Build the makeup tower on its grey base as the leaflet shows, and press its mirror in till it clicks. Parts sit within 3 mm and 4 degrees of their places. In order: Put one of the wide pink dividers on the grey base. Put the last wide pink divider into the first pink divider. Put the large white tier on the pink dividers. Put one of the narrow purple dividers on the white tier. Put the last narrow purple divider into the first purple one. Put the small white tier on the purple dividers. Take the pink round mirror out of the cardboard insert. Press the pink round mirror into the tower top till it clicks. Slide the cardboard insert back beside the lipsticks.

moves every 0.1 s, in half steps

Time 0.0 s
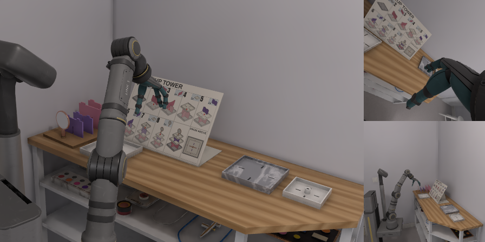C521 R483604547500600500570500571081t513490603i518589604m503590605e463620480

R502500500
R500512508t500506501i500494501m500494500
R500534522t500511501i500489501m500488500
R496560540502502498500t500511501i500488501m500488500
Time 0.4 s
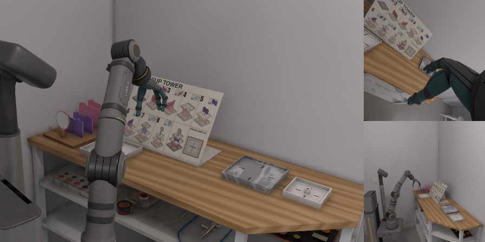C521 R483607549501600500570500571071t513497605i518580606m503581605e462619478

R494584554505502497500t500512500i500489500m500488500
R492598564505502497500t500511500i500489500m500488500
R491604568505502497500t500508500i500496500m500497500
R491602570t502529495i500482497m500490498
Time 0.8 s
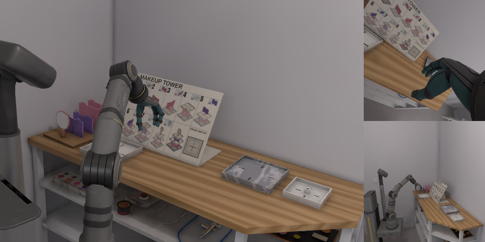C521 R481624561503600502571496570048t513509605i518570606m503571605e461618471

R492598566505502497500t500503500i500498500m500497500
R493584556t501521495i500485497m500490498
R496566542t499489501i500506501m500501501
R497540526502500498500
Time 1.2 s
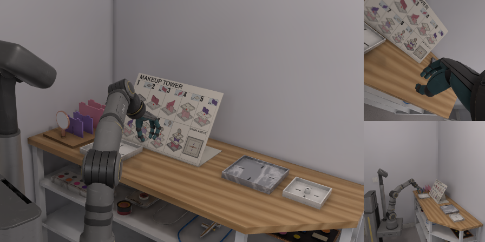C521 R480638570504600504572495570024t513525603i518559604m503564604e461618474

R500520512
hold
hold
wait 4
R504498499
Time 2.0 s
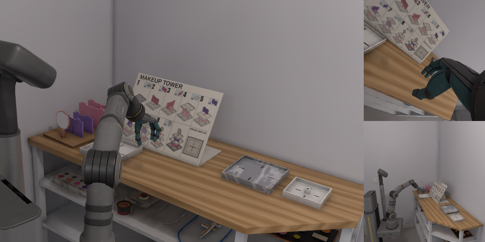C521 R480641571505600504571493570043t512511604i518567606m503567605e461618474

hold
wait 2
R502498500
R502494500
R502484500e500486500
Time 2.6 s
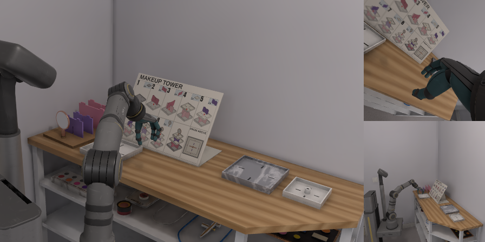C521 R480640571505600504572494570043t512511604i518567606m503567605e461618474

R502474498e500474500
R502464498e500460498
R502456498e500456500
R502444500e500452502
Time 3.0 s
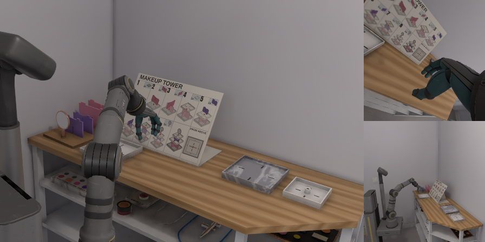C521 R480634571505600504572494570043t512511604i518567606m503567605e461612474

R502438500e501450504
R502440500e501450504
R502446498e500450502
R502450498e500450500
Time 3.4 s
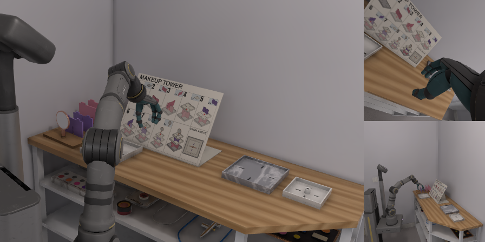C521 R480624572505600504572494570043t512511604i518567606m503567605e461604475

R502450498e500450500
R502452500e500450500
R502450500e500450500
R502448500e500450500
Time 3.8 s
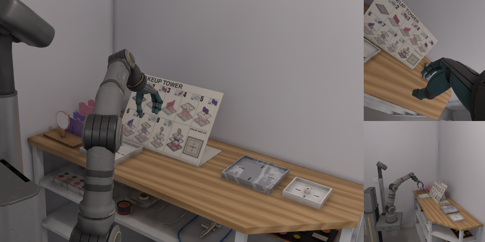C521 R480615572505600504571494570043t512511604i518567606m503567605e461595475

R502448498e500450500
R502452498e500450500
R502450498e500450500
R502450498e500450500
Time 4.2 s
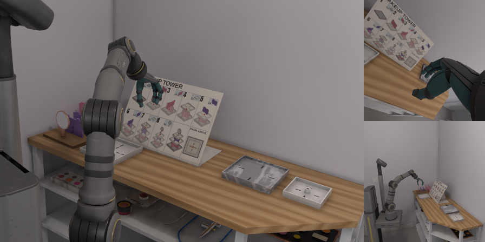C521 R480606571505600504572494570043t512511604i518567606m503567605e461586475

R502448500e500450500
R502450500e500450500
R502450500e500450500
R502452498e500450500
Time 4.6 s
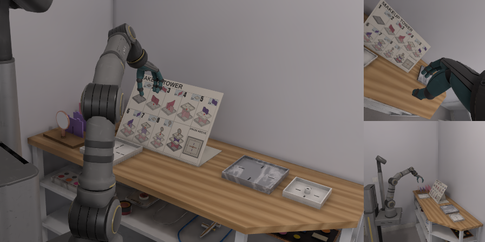C521 R480597572505600504571494570043t512511604i518567606m503567605e461576475

R502452498e500450500
R502448498e500450500
R502450500e500450500
R502448500e500450500
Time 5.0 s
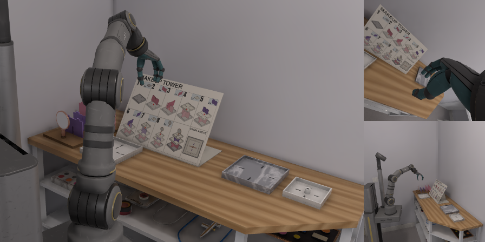C521 R480588571505600504571493570043t512511604i518567606m503567605e461568475

R502450500e500450500
R502450498e500450500
R502452498e498450498
R502458498e499450496
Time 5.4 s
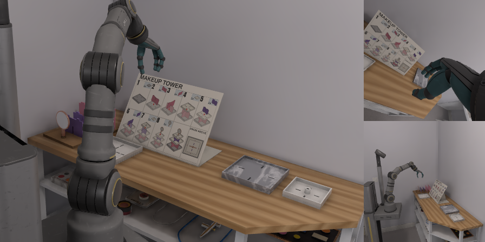C521 R480579572505600504572494570043t512511604i518567606m503567605e461559475

R502466498e499454496
R504478499e501468496
hold
R502496500
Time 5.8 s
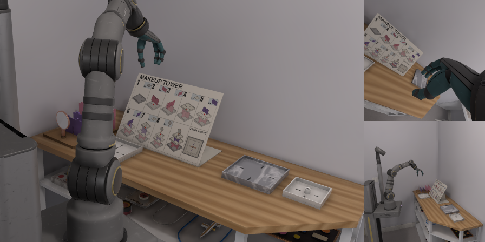C521 R480575571505600504571494570043t512511604i518567606m503567605e461552474

hold
hold
hold
hold
B504505502
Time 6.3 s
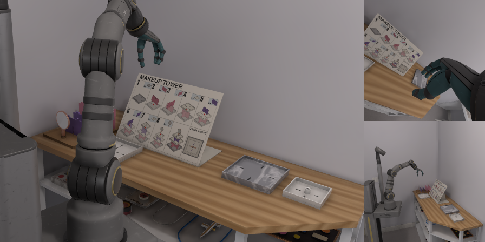C521 R480574572505600504571494570043t512511604i518567606m503567605e461552474

B510513505
B518523510
B525531513
B532539517
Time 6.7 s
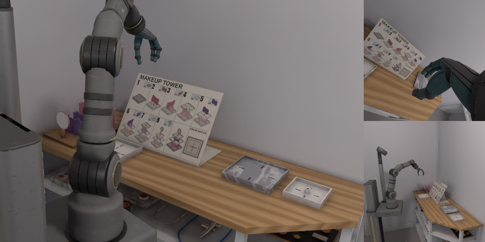C521 R476574582505600505570493571043t512511604i518567606m503567605e459552484

B537546519
B540551521
B543554523
B544556524
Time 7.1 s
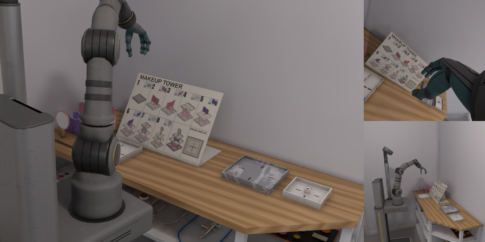C521 R464574608504600505566493575043t512511604i518567606m503567605e453552510

B544556523
B541553522
B538549520
B534543518
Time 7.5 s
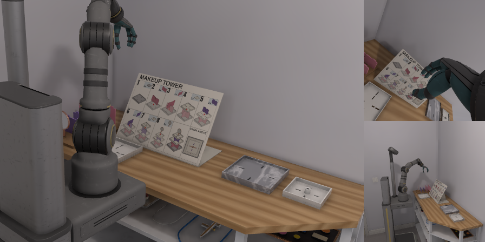C521 R450575637504600505561494579043t512511604i518567606m503567605e446552537

B529536515
B523528512
B515519508
B508509504
